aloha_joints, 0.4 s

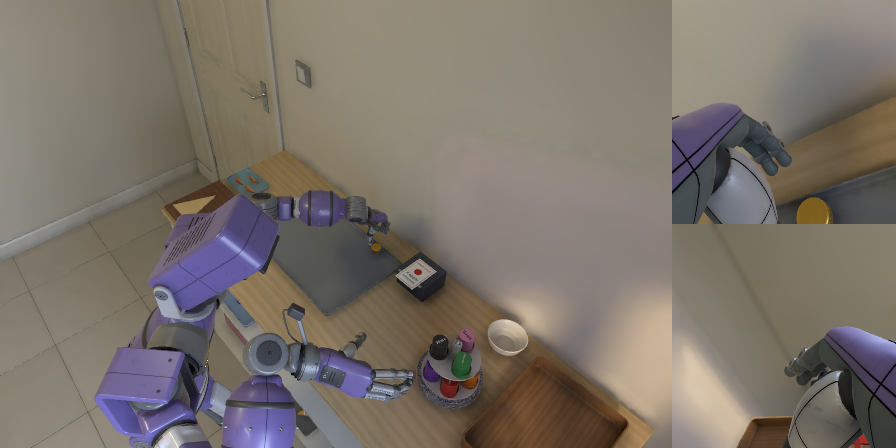R joints 109 52 -47 136 -126 97 -48, 469 -122 517, 60 63 -49, 74 -67 4, 96, tips 15 -12 123, 21 106 124, 4 106 125, -13 107 122. L joints 28 67 -8 80 37 -64 59, 446 615 82, 1 0 -100, -55 -84 0, 62, tips 15 -8 124, 24 -85 125, 6 -85 125, -10 -41 66. Torso joints 477. Base. Camera 444 -614 1324, -8 72 -69, 100 9 -2
[0.482, 1.172, -0.141, 1.394, 0.640, -1.118, 1.031, 0.65, 0.015, -0.008, 0.124, 0.024, -0.085, 0.125, 0.006, -0.085, 0.125, -0.010, -0.041, 0.066, 1.907, 0.915, -0.815, 2.377, -2.197, 1.688, -0.841, 1.00, 0.015, -0.012, 0.123, 0.021, 0.106, 0.124, 0.004, 0.106, 0.125, -0.013, 0.107, 0.122, 0.477, 0.000, 0.000, 0.000]

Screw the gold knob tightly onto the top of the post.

[0.495, 1.132, -0.166, 1.356, 0.603, -1.092, 1.028, 0.52, 0.015, -0.015, 0.124, 0.024, -0.079, 0.125, 0.006, -0.079, 0.125, -0.010, -0.041, 0.065, 1.907, 0.915, -0.815, 2.377, -2.197, 1.688, -0.841, 1.00, 0.015, -0.012, 0.123, 0.021, 0.106, 0.124, 0.004, 0.106, 0.125, -0.013, 0.107, 0.122, 0.477, 0.000, 0.000, 0.000]
